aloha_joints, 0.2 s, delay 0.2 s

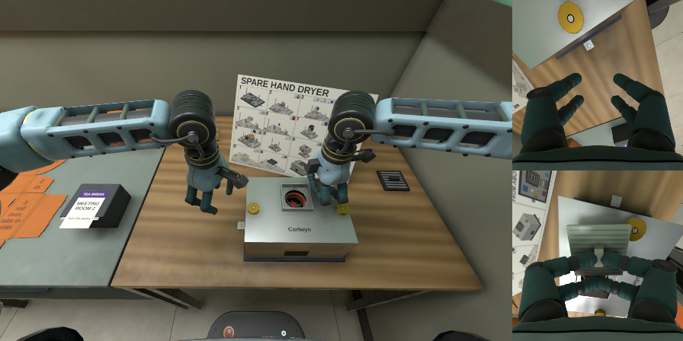R joints 107 48 -108 118 -83 81 56, 410 -157 968, 0 -1 -100, -98 -21 0, 2, tips 19 -8 107, 19 11 107, -19 4 106, -19 -4 106. L joints 94 40 -91 119 -86 90 -130, 385 99 981, 0 1 -100, -87 49 1, 42, tips 18 29 131, 19 -30 131, -19 -29 131, -19 29 131. Torso joints 697. Base. Camera 130 0 1392, 63 0 -78, 1 -100 0
[1.643, 0.702, -1.590, 2.083, -1.510, 1.574, -2.277, 0.38, 0.018, 0.029, 0.131, 0.019, -0.030, 0.131, -0.019, -0.029, 0.131, -0.019, 0.029, 0.131, 1.867, 0.840, -1.881, 2.066, -1.445, 1.410, 0.979, 0.02, 0.019, -0.008, 0.107, 0.019, 0.011, 0.107, -0.019, 0.004, 0.106, -0.019, -0.004, 0.106, 0.697, 0.000, 0.000, 0.000]

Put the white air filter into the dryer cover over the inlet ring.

[1.642, 0.702, -1.590, 2.085, -1.510, 1.573, -2.276, 0.38, 0.018, 0.029, 0.131, 0.019, -0.029, 0.131, -0.019, -0.030, 0.130, -0.019, 0.030, 0.130, 1.819, 0.527, -1.839, 1.935, -1.419, 1.367, 1.360, 0.00, 0.019, 0.008, 0.091, 0.019, -0.013, 0.081, -0.019, -0.016, 0.080, -0.019, 0.016, 0.081, 0.697, 0.000, 0.000, 0.000]
